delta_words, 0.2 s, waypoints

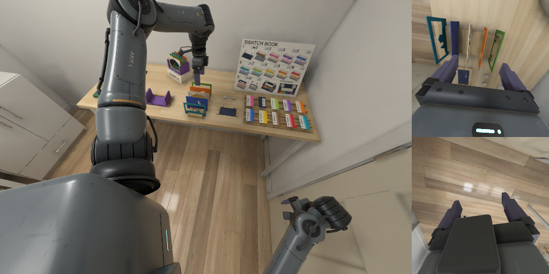R 361 662 32, 0 100 0, 26 0 -97, 94. L -34 471 700, 0 100 0, 21 0 98, 94. Base. Head 75 57. Camera 1467, 0 84 54, 100 0 0

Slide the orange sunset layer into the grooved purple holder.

R down 4 tipaway 0 L down 4 tipaway 0 B500500500
